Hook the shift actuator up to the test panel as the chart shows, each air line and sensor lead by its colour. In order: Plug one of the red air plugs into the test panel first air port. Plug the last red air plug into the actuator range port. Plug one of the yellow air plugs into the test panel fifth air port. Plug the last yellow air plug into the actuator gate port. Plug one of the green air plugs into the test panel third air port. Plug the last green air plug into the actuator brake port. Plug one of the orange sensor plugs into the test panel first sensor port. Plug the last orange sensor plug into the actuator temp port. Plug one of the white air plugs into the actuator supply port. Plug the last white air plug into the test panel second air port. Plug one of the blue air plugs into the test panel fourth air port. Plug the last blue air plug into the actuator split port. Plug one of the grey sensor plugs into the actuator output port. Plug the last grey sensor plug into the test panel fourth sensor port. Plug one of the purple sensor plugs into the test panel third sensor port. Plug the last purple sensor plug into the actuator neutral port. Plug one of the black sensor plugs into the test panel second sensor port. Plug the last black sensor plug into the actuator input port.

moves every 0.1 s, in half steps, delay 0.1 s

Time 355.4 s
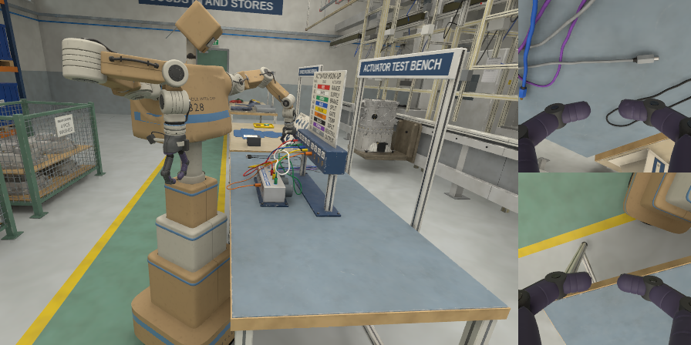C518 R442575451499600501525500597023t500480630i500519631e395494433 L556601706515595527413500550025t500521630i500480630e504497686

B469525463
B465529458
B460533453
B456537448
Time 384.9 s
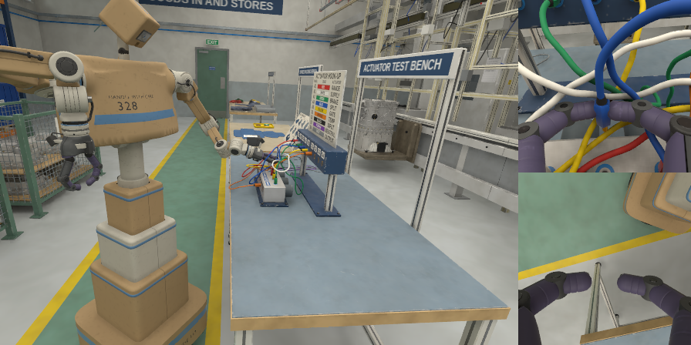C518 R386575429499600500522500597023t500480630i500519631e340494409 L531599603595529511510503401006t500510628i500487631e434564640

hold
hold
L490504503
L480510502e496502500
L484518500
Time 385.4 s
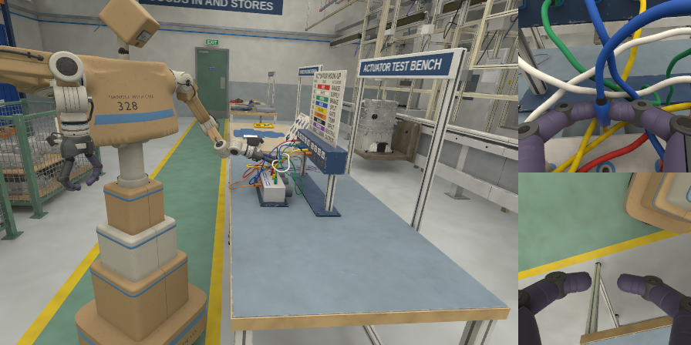C518 R387575429499600500522500597023t500480630i500519631e340494409 L529600604595529510510503401006t500510628i500487631e433564641

L492522499500500500500
L494526499
L494528499
L488522499502508500500
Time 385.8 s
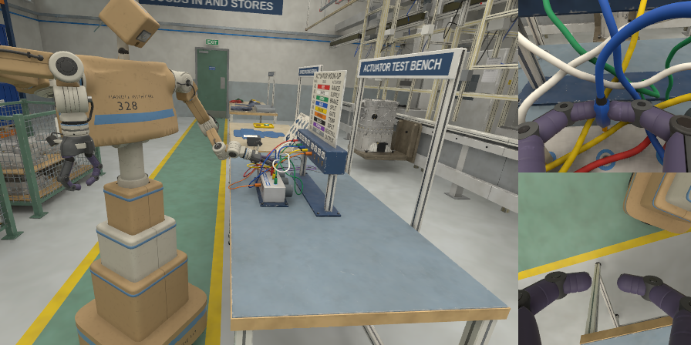C518 R386575429499600500522500597023t500480630i500519631e340494409 L528603604595529510510501401006t500510628i500487631e433564640

L482512498502516500500
L480504500502518500500
L478504498502520500500
L480502498502520500500
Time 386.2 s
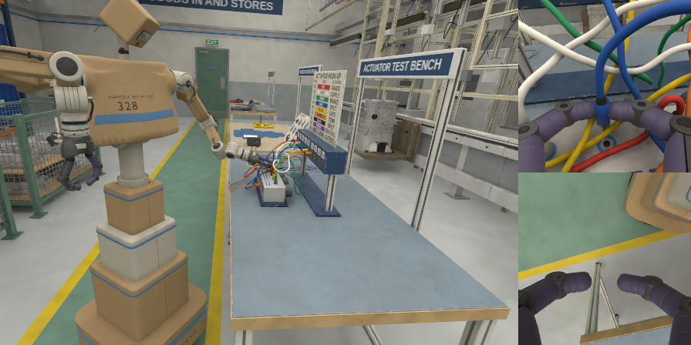C518 R387575429499600500522500597023t500480630i500519631e340494409 L525605603596529501500502400006t500510628i500487631e431562644

L482502498502518500500
L488500499502512500500
L494496499
hold
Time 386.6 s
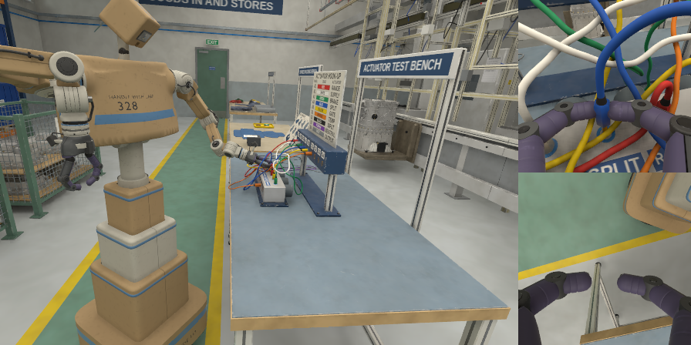C518 R387575429499600500522500597023t500480630i500519631e340494409 L523605603595529491489503401006t500510628i500487631e431557650

hold
hold
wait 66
L498486500
L496474500
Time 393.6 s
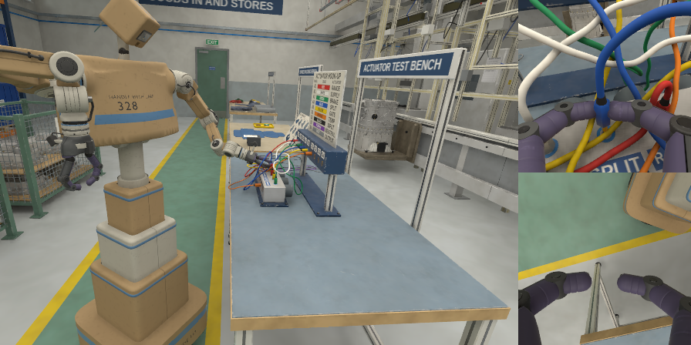C518 R387575429499600500522500597023t500480630i500519631e340494409 L523605603595529490489503401006t500510628i500487631e431557651

L498468500498500498500
L498470500t500489493i500523485
L498470500t500492496i500517490
L498470500500500496500t500495498i500513493
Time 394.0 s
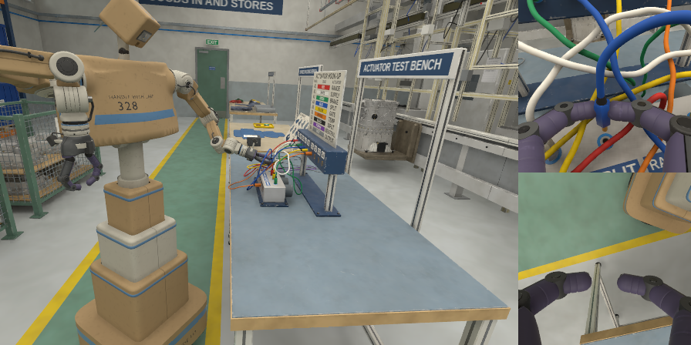C518 R387575429499600500522500597023t500480630i500519631e340494409 L523599603595529490489502401006t500510628i500487631e431554653

L498480500
hold
L498496502
hold
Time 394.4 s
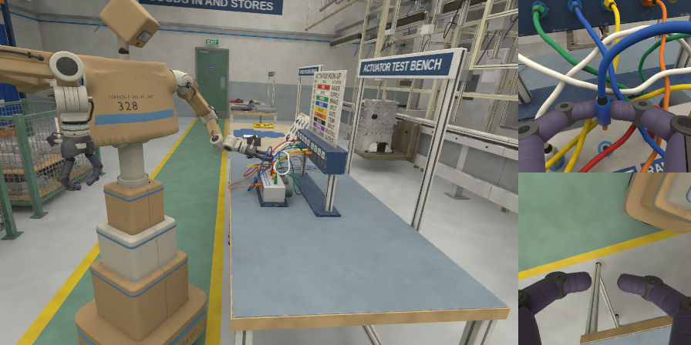C518 R387575429499600500522500597023t500480630i500519631e340494409 L523596602596527490489503401007t500511629i500487632e432553653

hold
hold
L506502503498486502500e506518481
L512508503497478506500
L506514501t500493496i500514491
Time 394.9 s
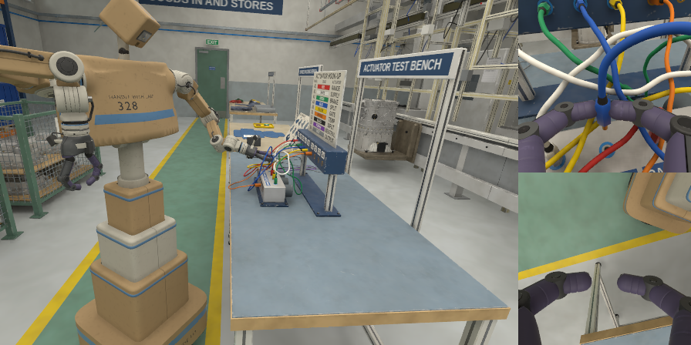C518 R386575429499600500522500597023t500480630i500519631e340494409 L524597603596528496495502400007t500511629i500487632e432555652

L496518500500502502500t500494497i500513493
L492520501500510500500
L492522501500510500500
L492522501500510500500
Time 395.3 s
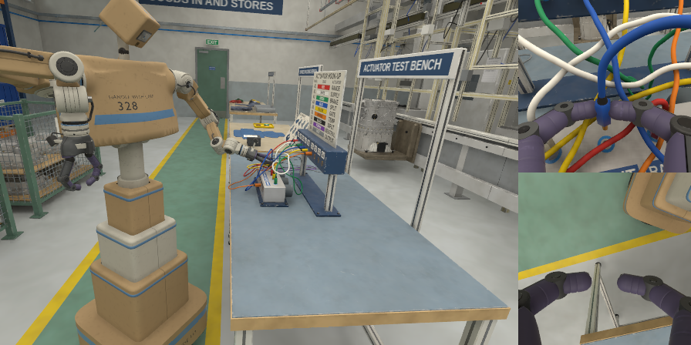C518 R386575429499600500522500597023t500480630i500519631e340494409 L523601603595530494493501400007t500511629i500487632e431557650

L492518501500512500500
L494512501t500492496i500515491
Lt500491495i500518489
Lt500490494i500520487
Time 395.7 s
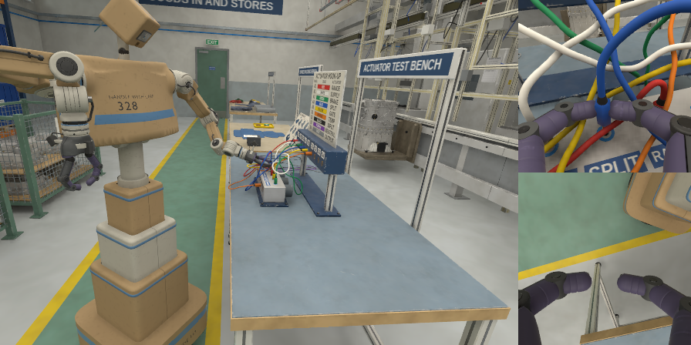C518 R387575429499600500522500597023t500480630i500519631e340494409 L522604603595529489488501401007t500511629i500487632e431556651

L498498500t500488493i500522485
Lt500487492i500523483
L498496500t500486491i500524482
L498484500502498500500
L498472500502494498500i500524483
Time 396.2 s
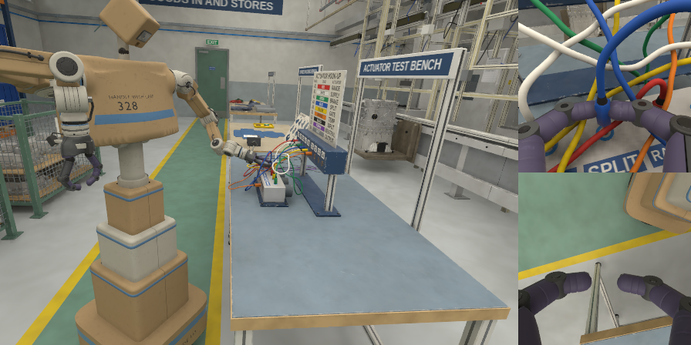C518 R387575429499600500522500597023t500480630i500519631e340494409 L522604603595530489488501401006t500510629i500488631e431555652

L500464500502494498500t500490494i500520487
L500464498500492498500t500493497i500514492
L502474498500482498500t500494498i500513493
L502484498500474498500t500493497i500514492
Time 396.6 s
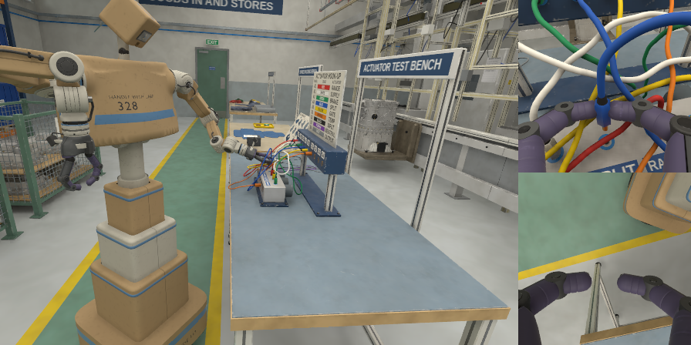C518 R387575429499600500522500597023t500480630i500519631e340494409 L522598603595529493492502400007t500511629i500487631e431555652

L502490496500470500500t500492495i500516490
L504492496500468500500t500490494i500519488
L505492494500466500500t500489493i500521486
L504492496500470500500t500488492i500523484e497548407
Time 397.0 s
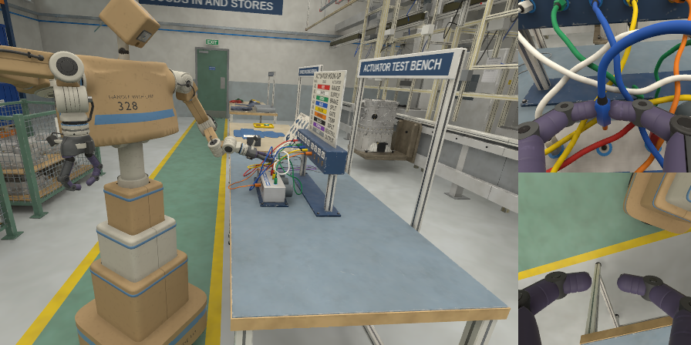C518 R387575429499600500522500597023t500480630i500519631e340494409 L523596602594529516516503401007t500511629i500487632e430569635

L502494498500480500500t500486491i500525482
hold
Lt500487492
hold
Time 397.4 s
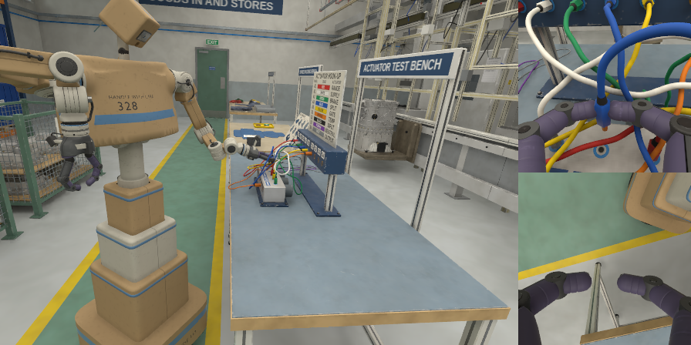C518 R386575428499600500522500597023t500480630i500519631e340494409 L524596602592530526527503404006t500510628i500487631e429572628

hold
L508502501t500490494i500520487
L516506500500502500500
L518508500498504500500t500488493i500523484
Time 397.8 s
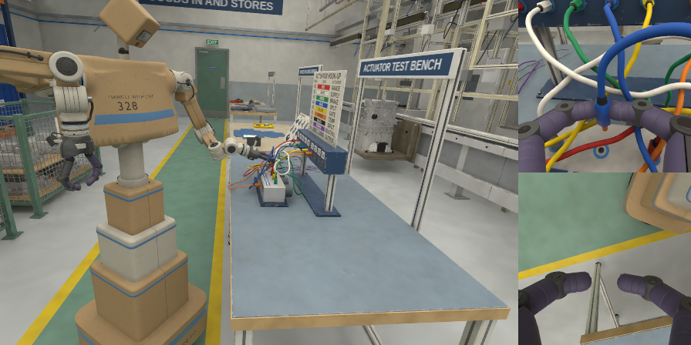C518 R386575429499600500522500597023t500480630i500519631e340494409 L525596602592529526527503404006t500510628i500487632e430572627

L518508502498504500500t500489494i500521486
L512514503t500488493i500523484
L504518502t500487492i500524483
L500522500
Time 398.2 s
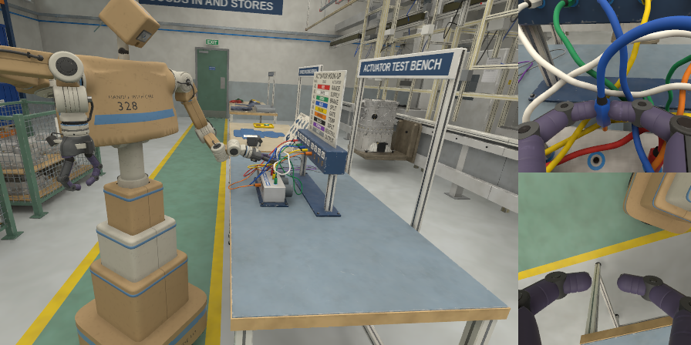C518 R386575429499600500522500597023t500480630i500519631e340494409 L528599602593529524525502403006t500510628i500487631e431572628

L500524500
L498528500
L496528502502502500500
L492524503504510500500
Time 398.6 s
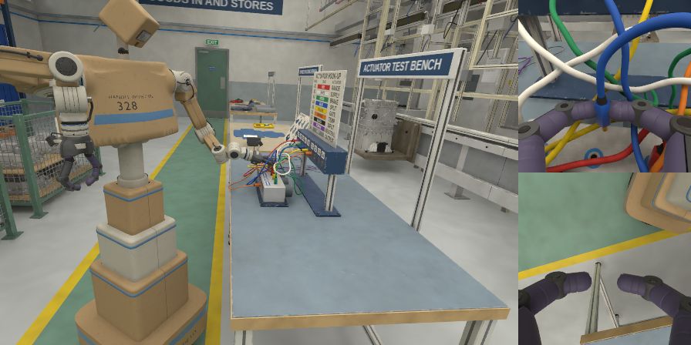C518 R386575429499600500522500597023t500480630i500519631e340494409 L528602602593529524525500403006t500510628i500487631e430572627

L485520505506520503500
L479516506506526503500
L475518506506528503500
L474518503508528501500e494468558
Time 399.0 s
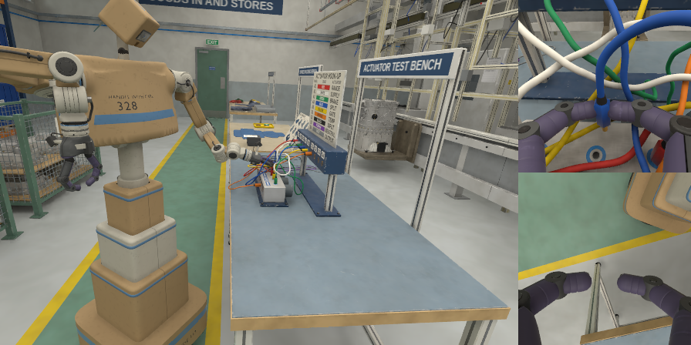C518 R387575429499600500522500597023t500480630i500519631e340494409 L527603603595529512513499401006t500510628i500487631e428568638

L478512502508528499500
L480512502506528501500
L483512504506526501500
L487508505
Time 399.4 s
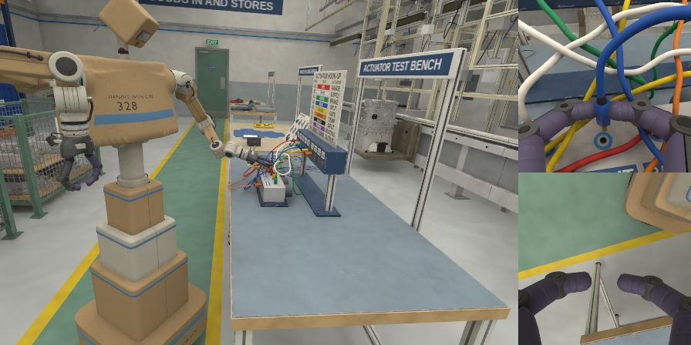C518 R386575429499600500522500597023t500480630i500519631e340494409 L524604602596529497497500400006t500510628i500487632e428562646

L492502503
hold
hold
L496500500502502500500
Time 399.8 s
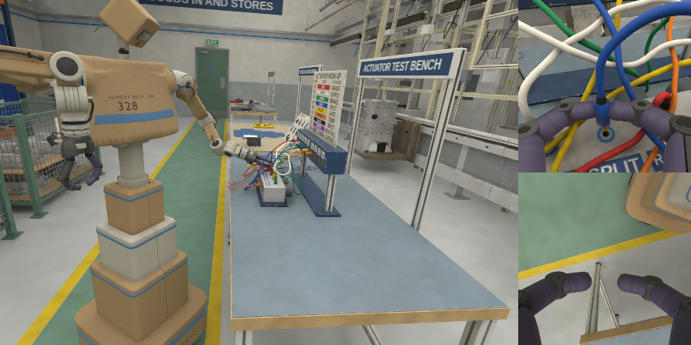C518 R387575429499600500522500597023t500480630i500519631e340494409 L523604603595529491491501400006t500510628i500487632e428559650

L496500500
L496502500502502500500
L494506497502504500500
L494510497
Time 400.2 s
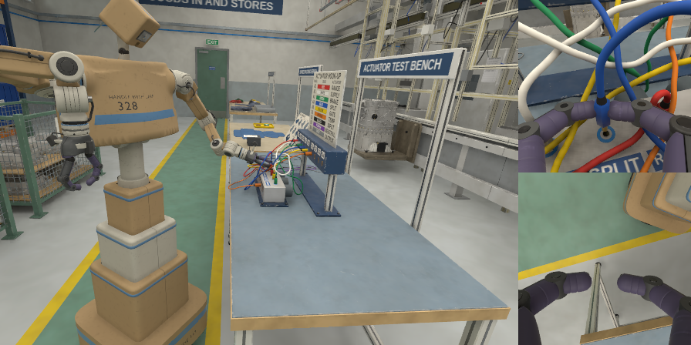C518 R387575429499600500522500597023t500480630i500519631e340494409 L523605603595529491489502401006t500510628i500487632e428558650

L496510500502502500500
L496512500
L496512500
hold
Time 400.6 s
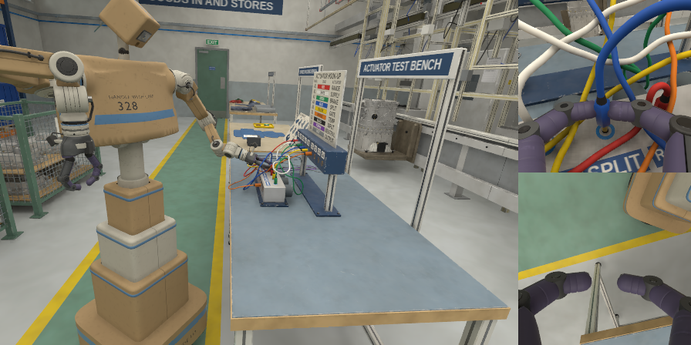C518 R387575429499600500522500597023t500480630i500519631e340494409 L523606603595529490488503401006t500510628i500487632e428559650

hold
hold
hold
L494510499
L494514499
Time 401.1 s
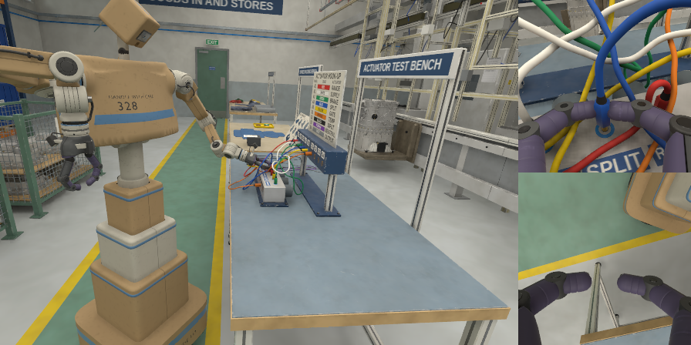C518 R386575429499600500522500597023t500480630i500519631e340494409 L523607603595529490488503401006t500510628i500487631e428560649

L496518500502500500500
L494522499
L494524501
L494526501
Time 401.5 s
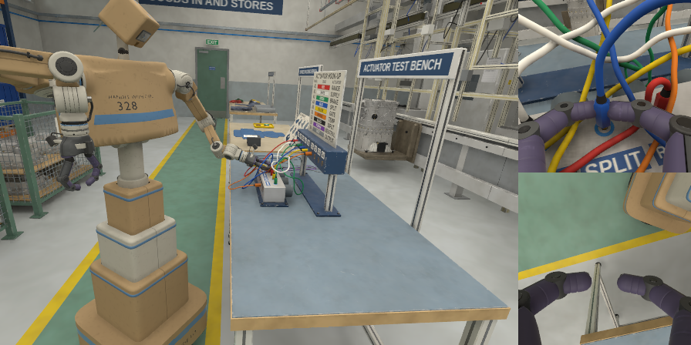C518 R386575429499600500522500597023t500480630i500519631e340494409 L523608603595529490489503401006t500510628i500487631e428561648

hold
hold
hold
hold
